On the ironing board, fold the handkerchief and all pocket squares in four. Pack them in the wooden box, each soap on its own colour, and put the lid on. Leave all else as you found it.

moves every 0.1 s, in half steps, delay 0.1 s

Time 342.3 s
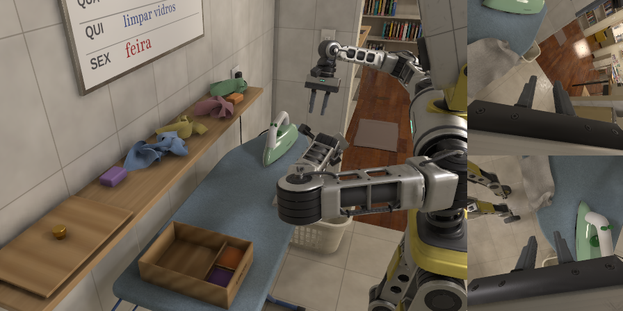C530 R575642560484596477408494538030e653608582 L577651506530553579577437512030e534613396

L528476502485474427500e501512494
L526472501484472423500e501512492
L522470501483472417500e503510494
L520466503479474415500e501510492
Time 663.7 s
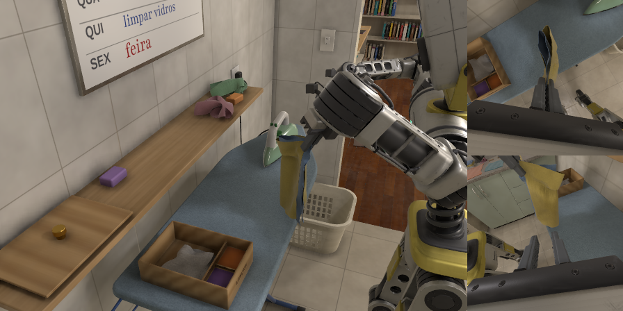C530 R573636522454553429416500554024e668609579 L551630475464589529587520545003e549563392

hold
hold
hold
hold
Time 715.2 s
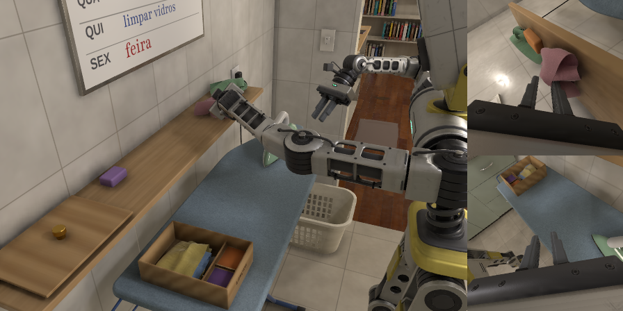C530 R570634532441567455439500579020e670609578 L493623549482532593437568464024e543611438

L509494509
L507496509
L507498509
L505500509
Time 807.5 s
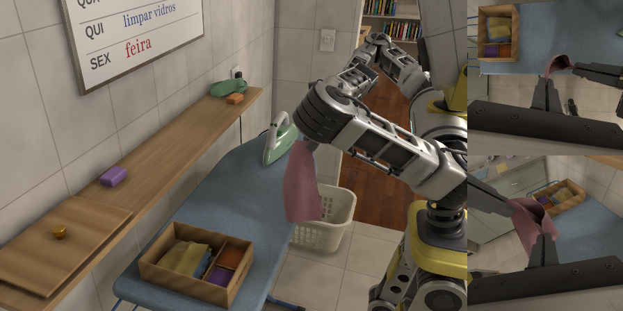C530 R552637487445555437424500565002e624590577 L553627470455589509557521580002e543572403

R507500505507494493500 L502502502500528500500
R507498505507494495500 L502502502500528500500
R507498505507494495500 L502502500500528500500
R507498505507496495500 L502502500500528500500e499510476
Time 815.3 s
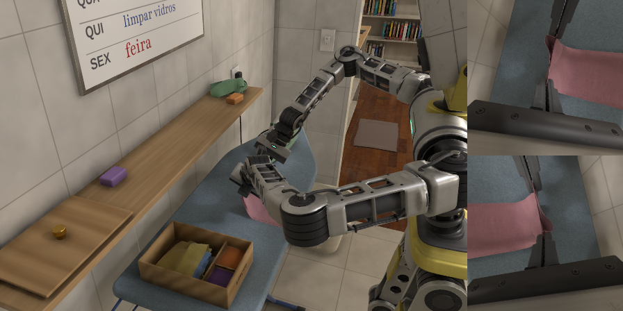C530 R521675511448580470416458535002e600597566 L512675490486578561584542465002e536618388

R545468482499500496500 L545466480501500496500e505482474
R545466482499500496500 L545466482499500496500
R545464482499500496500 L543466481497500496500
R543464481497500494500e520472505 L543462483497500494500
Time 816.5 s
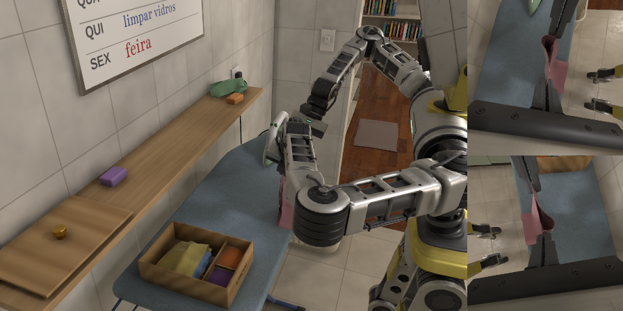C530 R548650499460584465411473538002e615582571 L539650478498583556589527463002e539605375

R545456482495500489500e524478501 L546456484496500487500
R547458482496500487500 L547458482496500487500
R547470480496498487500 L545470482495500489500e505480491
R543488481497498490500 L545488482495500491500e505486491
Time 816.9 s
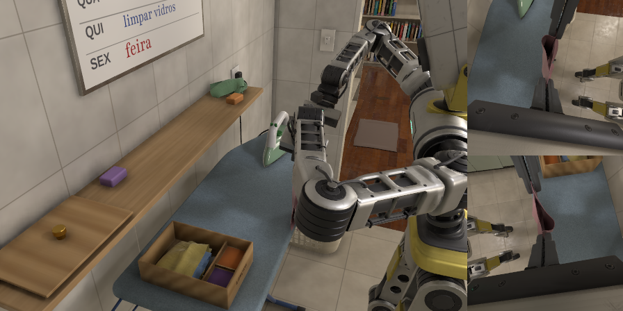C530 R558640495466586462410482539002e620578572 L549640474505584553591518463002e540601373

R532518486 L534518486497502494500e503504490
R521542491498500498500 L521542493e501516492
R509556495500500502500 L508556497502500502500
R500560500503500506500 L500560500503500506500
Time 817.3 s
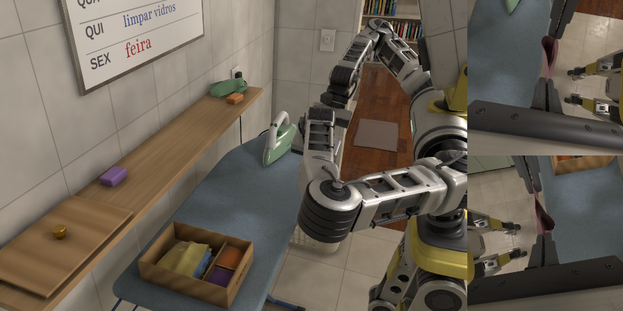C530 R565643492471587460409487538002e620578572 L557643471509585551591513462002e541601372

R494558503505500511500 L494560501505500511500
R487556506504500515500 L487556504506500515500
R478556511506500517500 L477552509506500517500
R468552514508500517500e474528497 L468550514506500517500
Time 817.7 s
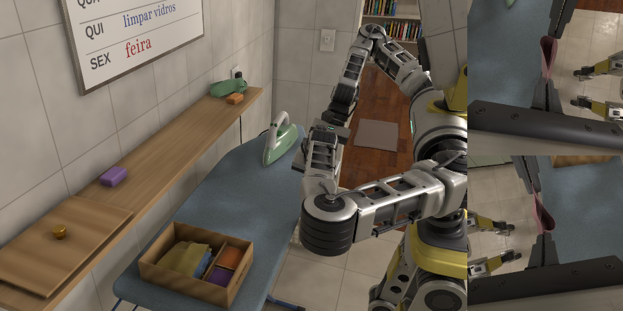C530 R564656492464586462410479538002e616583572 L555656472503584554590521462002e541607371

R462546515508500517500e476530497 L462548515506500515500
R459542517506500515500e482536502 L458542515506500515500
R455538518504502513500e484534502 L455538516506500513500
R453534520505500511500 L453534518505500511500
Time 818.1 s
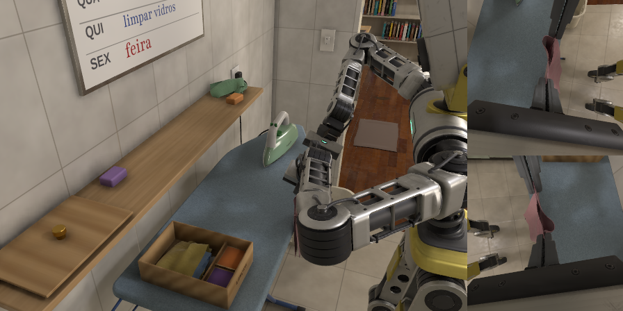C530 R556666496455583467413467536002e611590572 L547666475494581558587533463002e541613372

R451530522505500511500 L451532520505498511500
R449526521503500508500e492536503 L449526521503500508500
R449520521501500506500e490528499 L447520519501500506500
R448516523501500504500e489512494 L447514521
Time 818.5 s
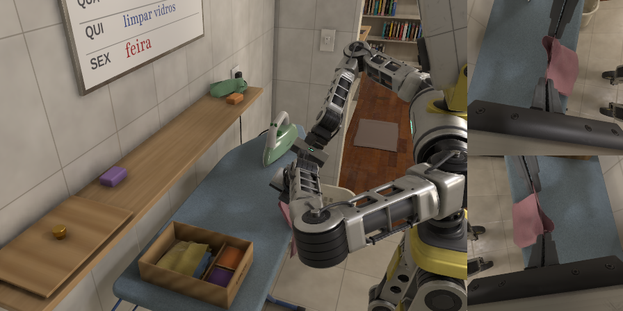C530 R546673500449580469416459535002e608597572 L537673479488579561584541465002e540617375

R449512521e480500485 L447512521
R445510523e481494487 L445510521
R445508523e481504487 L445508521e490494527
R447508523e483512490 L447508521e490496527
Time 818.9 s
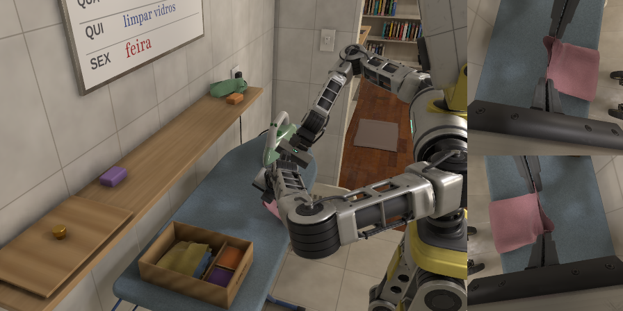C530 R536676504447579470416458535002e604597569 L527676484487578561584542465002e538618381

R449504521e485514492 L449504520e493502525
R455504518e487516492 L454504516e495504522
R466504514e489512492 L464504513e495500520
R476504511 L475504509e496498516
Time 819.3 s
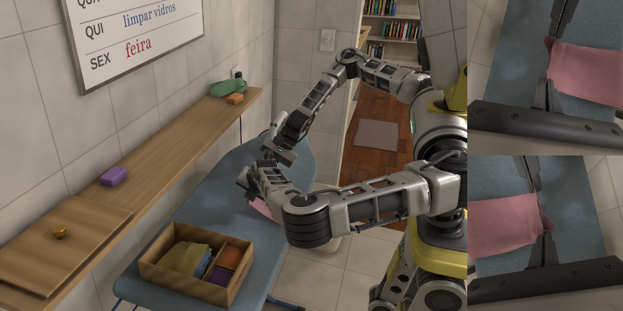C530 R523678510447579470416458535002e601600567 L514678489487578561584542465002e536618387

R487500506 L487500504
hold
hold
L500500500502500500500
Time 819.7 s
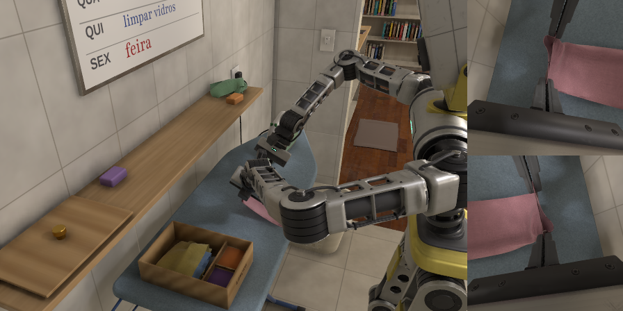C530 R520678511447579470416458535002e599601567 L511678490487578561584542465002e536617389

hold
hold
hold
L500500498
R506502499 L504502497500500502500
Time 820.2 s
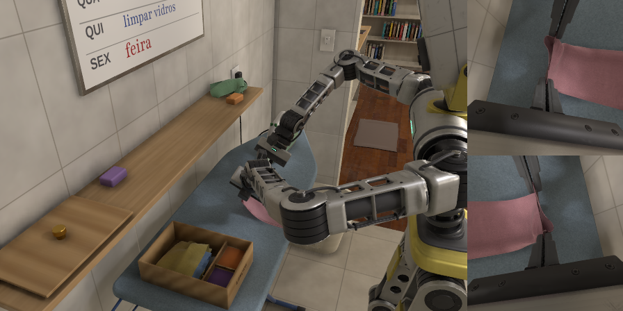C530 R520678511447579470416458535002e599601567 L511678490486578562584542465002e536618389

R513504494502500502500 L513502494501500504500
R522506489503500506500 L522502489503500506500
R528504486503500508500 L528502486505500509500
R532502486503500506500 L532502486505500507500
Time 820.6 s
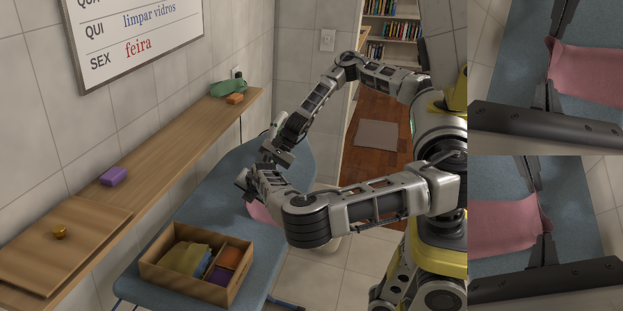C530 R523679509445578471418455534002e601602568 L514679488484576563582546466002e537618386

R536500485503500506500 L536502485503500506500
R538500485503500506500 L538500485501500506500
R538500485501500504500 L538500485501500504500
R538500485501500504500e515512510 L536500485501500504500
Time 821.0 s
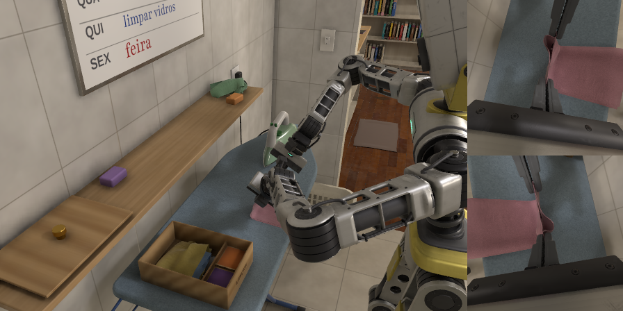C530 R531679506441576473420450533002e605607571 L522679485480574565580551467002e539620381

R538502485 L536502485
R539504483502500502500 L538504485502500502500
R538506485 L538506485
R538510485500500502500 L538510485
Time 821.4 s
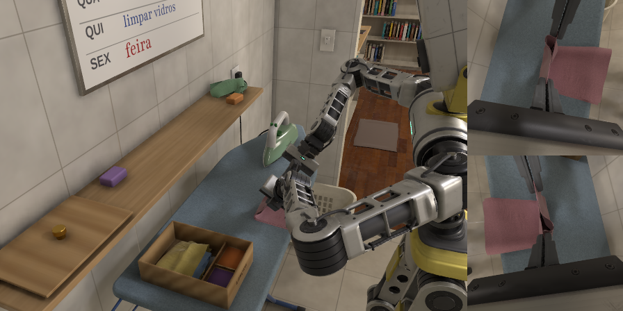C530 R539679502439575473421448533002e608610573 L530679482478572565578553468002e541623376

R538512485 L536512485
R538514485 L536516487
R536516485500500498500 L536518487e509510491
R534520484 L534520486498500498500
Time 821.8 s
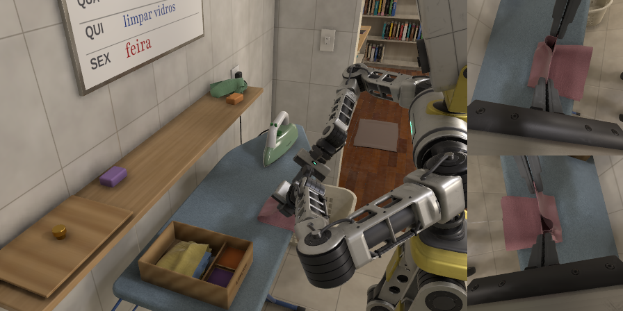C530 R548682499439574473422448533002e611615574 L538682478478572566578553468002e543627372

R534524486500500498500 L532522486
R530526488 L528526490
R523524491500500502500 L523526491500500502500
R517520490e514534500 L517522492
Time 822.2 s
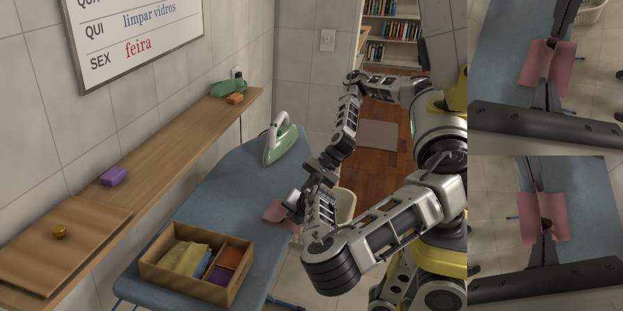C530 R554687496439575473421448533002e612620574 L545687476479573565579552467002e545630371

R513514496e524540501 L511514495502500502500
R506508499502500500500e518528502 L504508499
R502504500
hold
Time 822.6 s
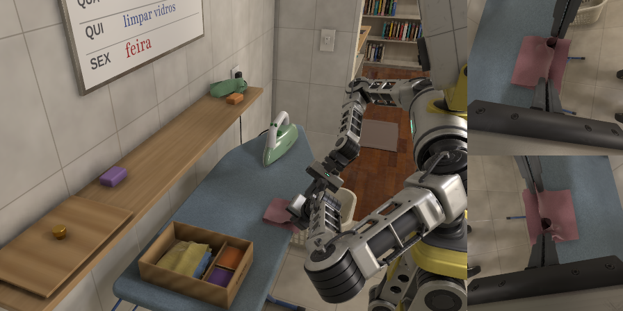C530 R557690495439575474422447533002e616627574 L547690475478572566578553468002e547633370

hold
hold
R500500500500500500518 L500500500500500500518
hold
hold
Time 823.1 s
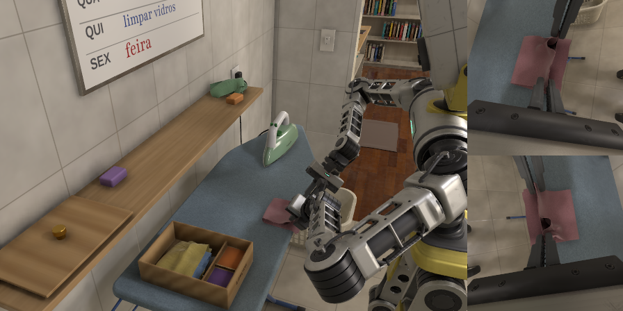C530 R557690495439575474422447533018e616628574 L547690475478572566578553468019e547633370

hold
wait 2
R502498500 L500496498
R510492503 L503488492
R517482506 L504482484
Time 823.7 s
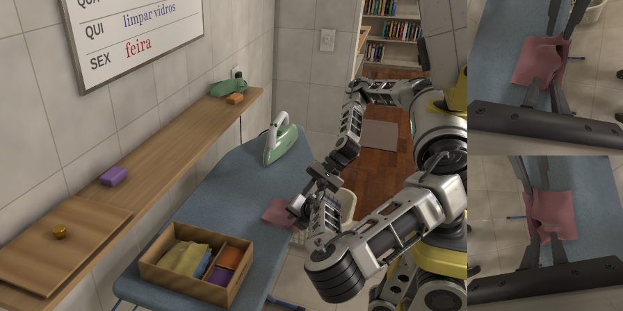C530 R557690495439575474422447533020e616628574 L547690474478572566578553468020e547633370

R521472511 L507478479
R518464515 L511478475500502502500
R506458519501502496500 L515486476499504508500
R493454523503504494500 L515496478498504514500
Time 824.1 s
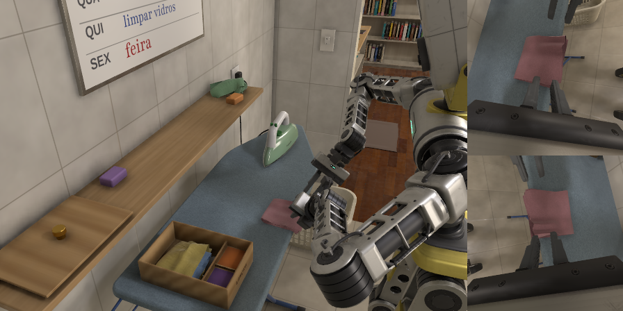C530 R561683498439575474421448533020e620624576 L549685470477572566577554467020e548630365

R484454526503504492500 L515500480498506518500
R478454527503504490500 L514498484497506520500
R476454531505504491500e497452504 L512498487498506518500
R478456531507504493500e499454504 L509500491498506516500
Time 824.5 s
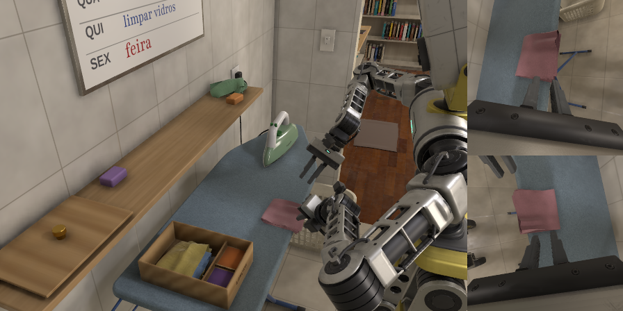C530 R557673504443579478419452534020e621615578 L552684466470569566568564463020e551631361

R479458534510504497500e502464502 L509500495498504516500
R479460538512504500500e508470503 L508500497500504512500
R481460540514506502500e509470505 L506502499501504510500
R481460540514506504500 L504504499499504510500
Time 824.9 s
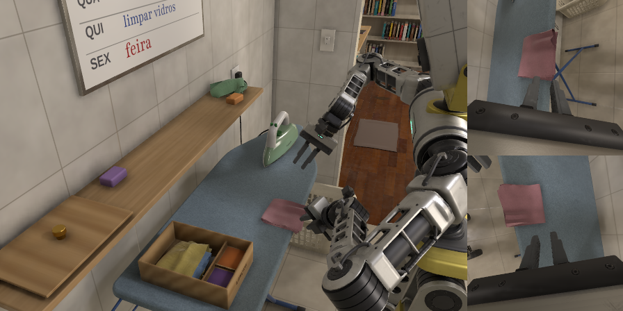C530 R553663511444582485419451533020e622607579 L554685464466566566559570461020e553633360

R480460542516504504500 L504504499499502508500
R480462544516504504500 L504504499499502506500
R480462546515506506500 L504504499499502506500
R480462546515506506500 L502506498499502506500
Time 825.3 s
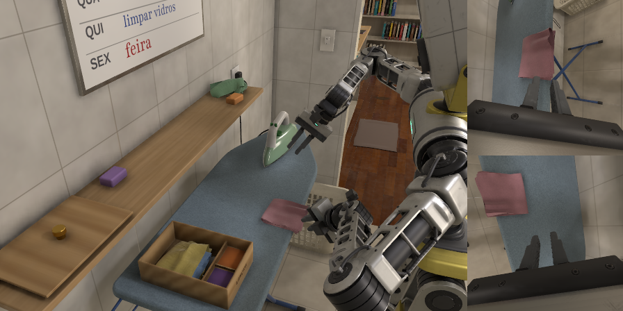C530 R549655521441581497422445530020e624602579 L555685464463565567554573459020e554635360

R480462548517506506500 L502506498499502506500
R482464548517506506500 L504506499499502506500
R482464548517506508500 L504506499499502506500
R479464550515506508500 L502506498
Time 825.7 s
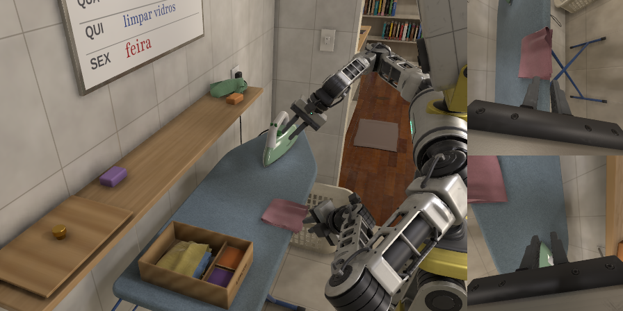C530 R545647531438578509426438526020e627599580 L555687464461563567550575458020e555636360

R479466550515508508500 L502506498499502504500
R480466548515510510500e508484501 L504506499499502506500
R482466548515512512500 L504504497499502506500
R481466550512514516500 L504504497499502506500
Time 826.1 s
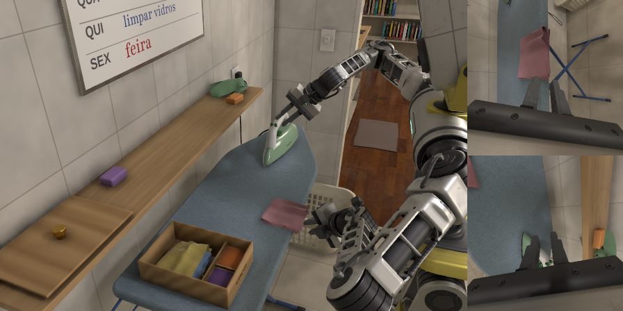C530 R540639542433571522432430523020e629597580 L556688463460562567547577457020e555637360

R481468552512516516500 L504504499499502506500
R479468552512516516500 L504504499499502506500
R479468550510516517500 L502504498499502506500
R481470552510518517500 L503504496499502508500
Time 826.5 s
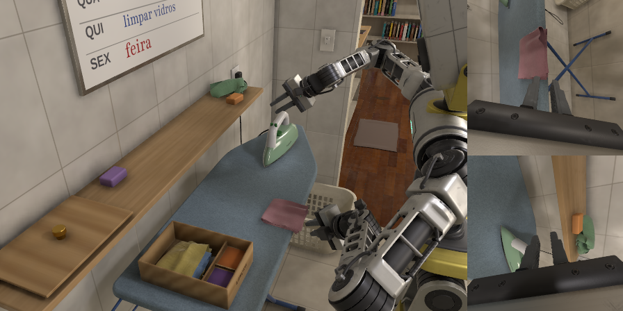C530 R536632553429561536444421523020e630596580 L557689463458561568543579456020e556638360

R483470554510520517500 L504504499499502508500
R483470554510520517500 L504504499499502508500
R483470552508518517500 L504504499499502508500
R483472552508518517500 L504504499499502508500
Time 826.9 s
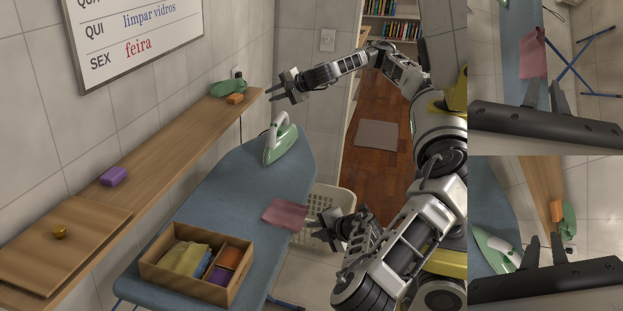C530 R533626564428550549456413524020e630597580 L558689462456559568538581455020e557640360

R485474551508518517500 L504504499499502506500
R486478545508516515500 L504504499499502506500
R489484535507512511500 L504504499499502504500
R493490523503508508500 L502502498499502504500
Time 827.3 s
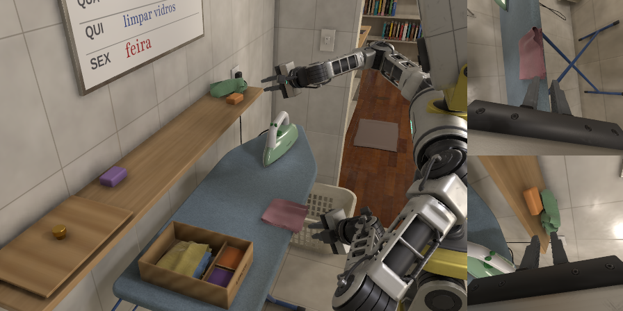C530 R530620575430538560471407524020e629597580 L558690462454557568533582454020e558641360

R497496510501504504500
R500498502
hold
hold
L501502506502500500540
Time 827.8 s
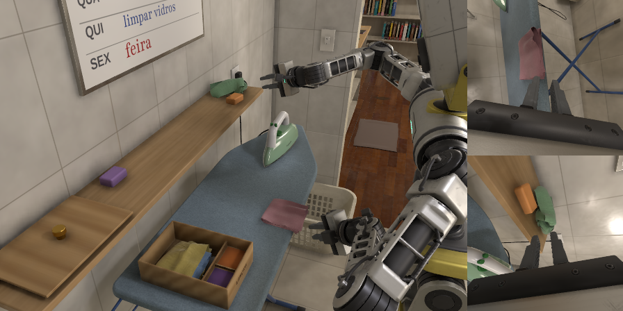C530 R529619578431534564475406523020e628598580 L559691462453556568531583453020e558641359

L503504510504500501500
L504506517504500501500
L504506519506500503500
L501510520506500503500e495516520
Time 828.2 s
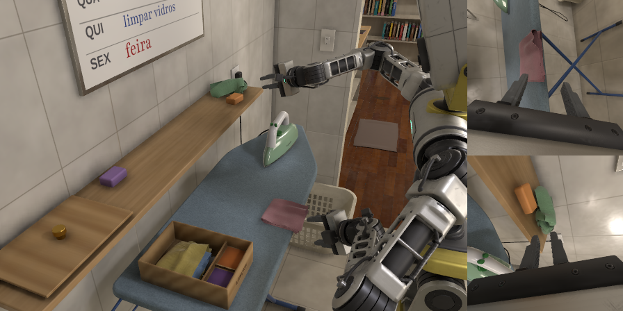C530 R529619578431534564475406523020e629598580 L559691464453555570531584455060e558643361

L499512522508498503500
L495514520507498505500
L494516517507500507500
L490516517509500507500
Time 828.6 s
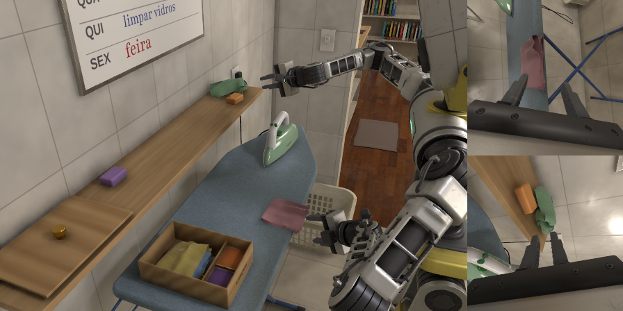C530 R529619578431534564475406523020e629598580 L559694468451549572529587460060e558648365

L488514517509500505500
L488510517507500505500
L487506519505500505500
L485504520506500503500
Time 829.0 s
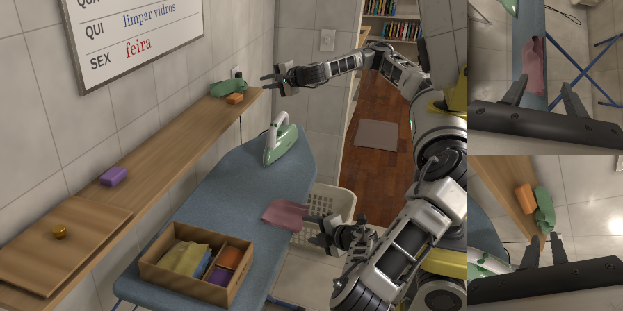C530 R529619578431534564475406523020e629598580 L557697472449542575524591465060e559651367

L483502522504500503500
L483500522
L485498524
L485496522
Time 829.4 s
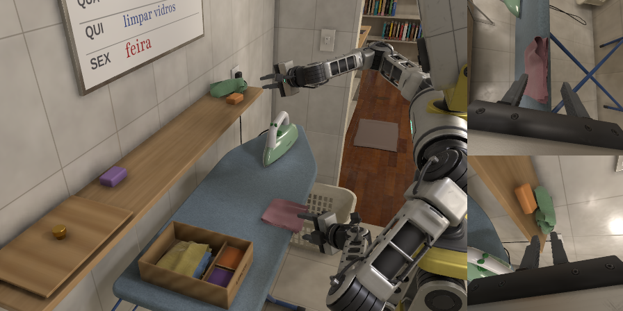C530 R529619578431534564475406523020e629598580 L553697477448539576523592468060e559653371

L485494518
L492486511
L497480504
L500476500e490486499
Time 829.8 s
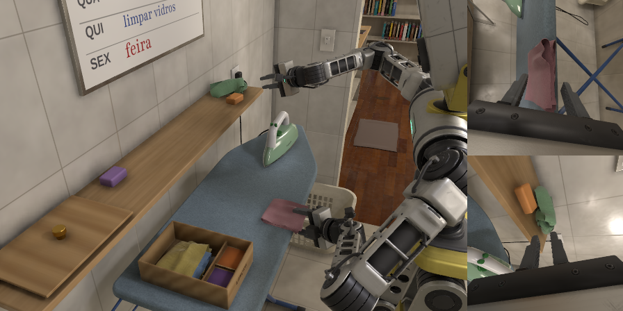C530 R529619578431534564475406523020e629598580 L551696481448539576523592468060e557653374

L500478500e490486499
L500484500e494492497
L500488498502500500500e497496496
hold
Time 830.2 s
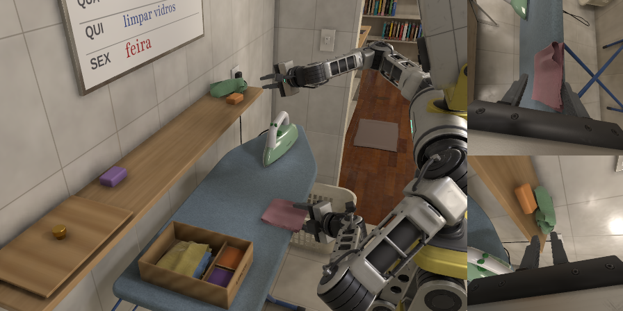C530 R529619578431534564475406523020e629598580 L551691481448540576523592468060e555651374

hold
hold
hold
L500500500498500500494
L500502502
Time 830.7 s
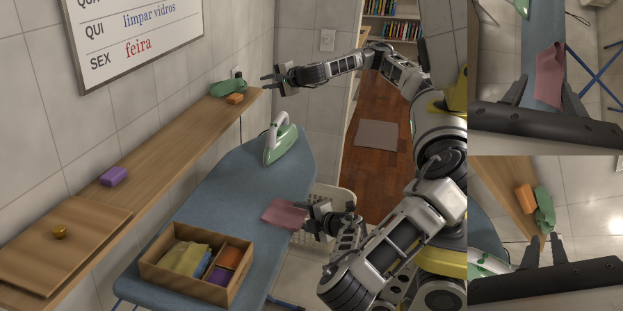C530 R529619578431534564475406523020e629598580 L551690481448539576523592468060e555650374

L500504502500500502494
L500506500
L500506498500502500494
L500508500
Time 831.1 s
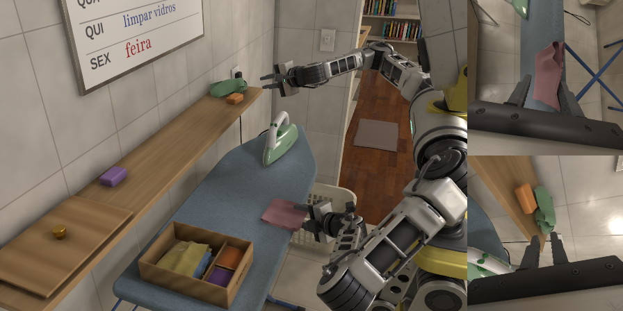C530 R529619578431534564475406523020e629598580 L551691481448539576522592468043e555651374

L500510500500500500494
L502508500
L500506498500500500494
L500506498
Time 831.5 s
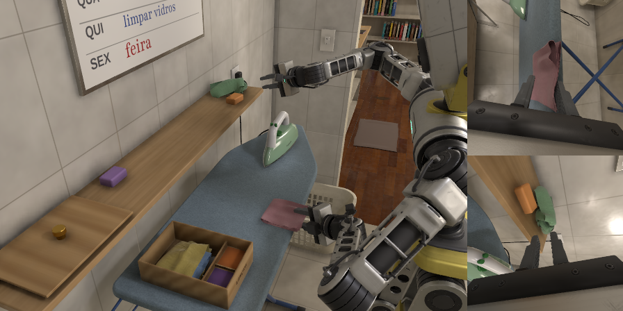C530 R529619578431534564475406523020e629598580 L551693481448539576522592468031e555651374

L500504500500500500494
hold
L500500500500500500494
hold
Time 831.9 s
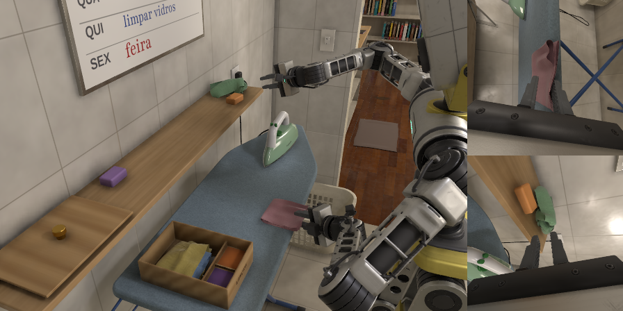C530 R529619578431534564475406523020e629598580 L551694481448539576522592468019e556651374

L500500500500500500494
hold
L500500500500500500496
hold
